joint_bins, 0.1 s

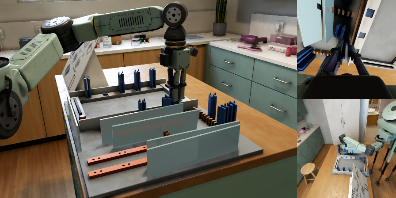R joints -42 107 81 93 72 97 -45, 742 -62 97, 0 -1 -100, 14 99 -1, 18. Torso joints 617. Base. Camera 149 -623 405, 60 71 -37, 75 -66 -3

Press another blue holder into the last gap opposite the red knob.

128 133 124 122 124 135 139 0 128 128 128 128
